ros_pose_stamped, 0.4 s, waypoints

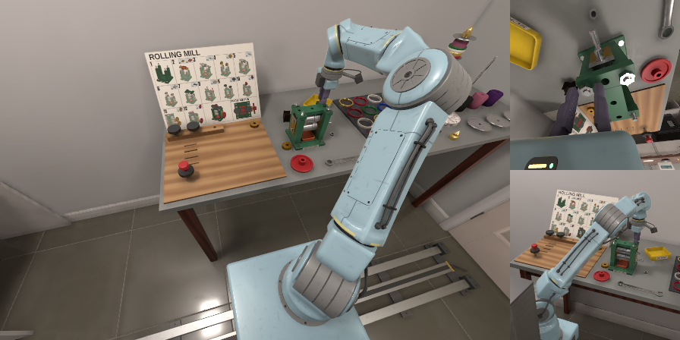R 581 -240 161, 0 0 -100, -99 15 0, 25. Base. Camera 14 165 557, 61 -16 -78, -25 -97 0
pose: {position: {x: 0.5809, y: -0.2402, z: 0.1615}, orientation: {x: 0.652, y: -0.758, z: 0.002, w: 0.000}}
gripper: {position: 0.0251}
base: {forward: 0.0000, left: 0.0000, turn_left: 0.000}

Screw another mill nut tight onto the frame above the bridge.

pose: {position: {x: 0.5829, y: -0.2489, z: 0.1612}, orientation: {x: 0.895, y: -0.446, z: 0.002, w: 0.000}}
